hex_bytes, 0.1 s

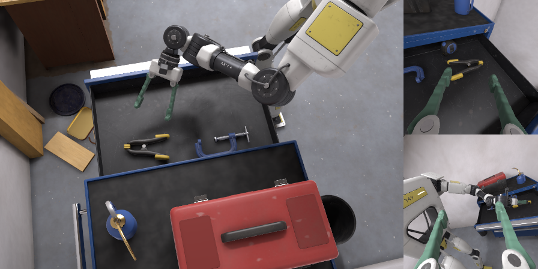R -52 810 1022, 50 10 -86, -84 31 -45, 124. L -124 1146 535, -32 61 -73, -92 -1 39, 96. Camera 1256, 3 93 37, 100 -3 0

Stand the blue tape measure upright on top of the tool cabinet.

8008008008008008000008597C28928B880B77338F
